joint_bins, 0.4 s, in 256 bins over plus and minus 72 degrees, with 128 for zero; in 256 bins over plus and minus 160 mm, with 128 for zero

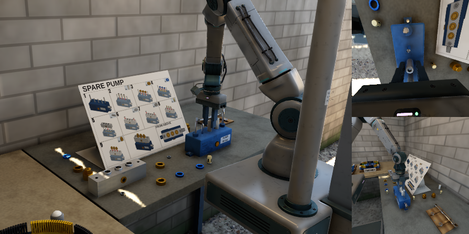R joints -23 34 -43 120 36 39 37, 480 -89 103, 0 -1 -100, 99 15 0, 27. Torso joints 578. Base. Camera -478 845 587, 74 -59 -33, -61 -79 4

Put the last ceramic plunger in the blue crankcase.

125 120 118 118 116 144 126 63 128 128 128 128
